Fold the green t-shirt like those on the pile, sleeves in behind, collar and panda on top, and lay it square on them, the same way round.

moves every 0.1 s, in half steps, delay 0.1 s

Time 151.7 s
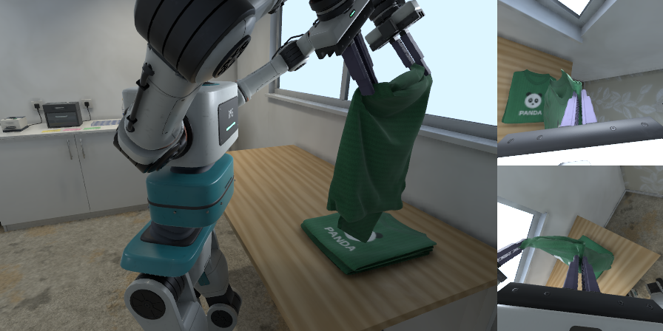C519 R563511399557577528442562447008e489490320 L615506440553579470549443434007e539492511

R519504517497516499500e510474529 L541496488499510489500
R517502518497514499500e512476530 L539494487498510488500
R516502516497514499500 L537494488498508488500
R515502514499514498500 L534496487497508490500
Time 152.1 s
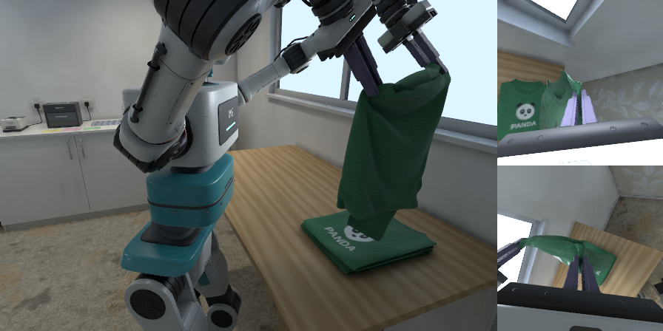C519 R568512403560577520437561453008e491484327 L624505438556575465539438432007e541494508

R515504514500514500500 L530496488498508492500
R514502513498512501500 L528496489498508492500
R513502511497510499500 L526496490498506492500
R513502511499510498500 L525496491498506492500
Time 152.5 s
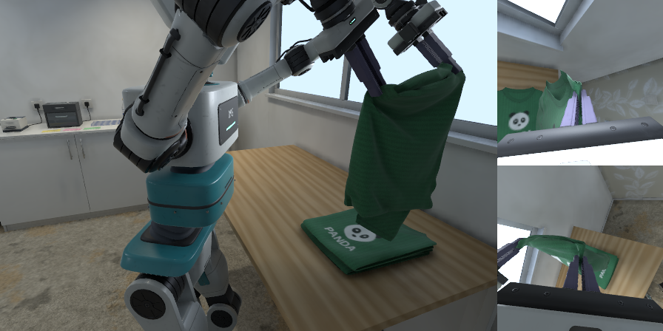C519 R571512406562578513432561458008e494481333 L631505435558571460532435430007e543496505

R510502510500510500500 L520496491498504492500
R508500509498508501500 L517496493499504494500
L510498497498502497500
hold
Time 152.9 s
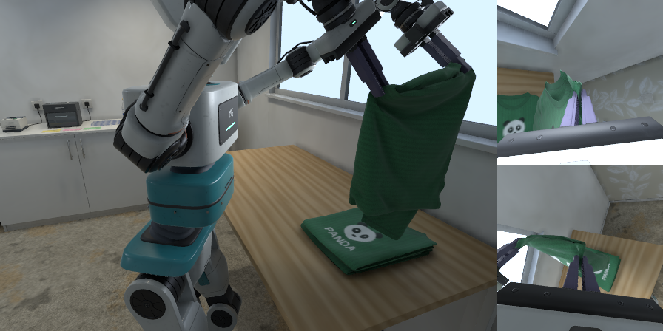C519 R573513408562578509430560462008e496479338 L635504434559568457526434430007e544497502

R499500498
hold
hold
hold
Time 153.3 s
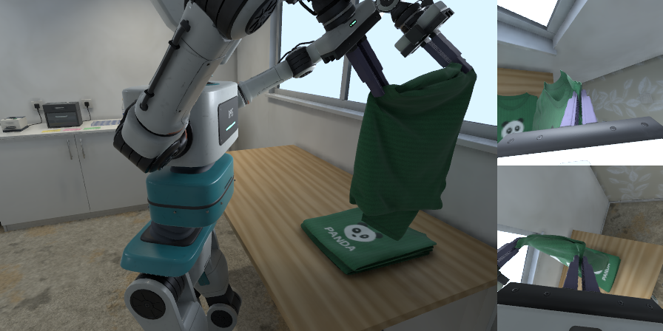C519 R573513408562578509430561462008e496479338 L635504433560568457526433431007e544497502

hold
hold
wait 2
R498508504 L501508502
R497518506 L499518503
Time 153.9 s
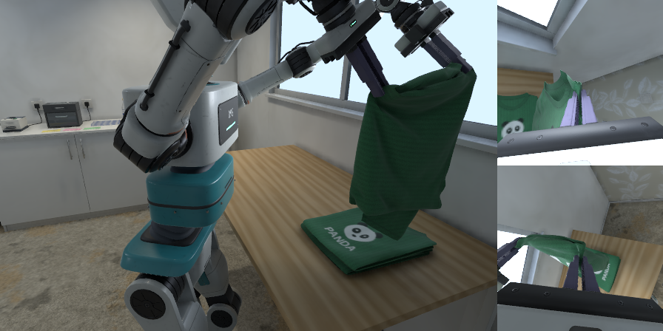C519 R573513408562578509430561462008e497479338 L635504433560568457526433431007e544497503

R495524512 L499524505502500499500e501502518
R495526515 L498526508503500501500
R492528518 L495526512503500501500
R491528521 L494528517504500502500
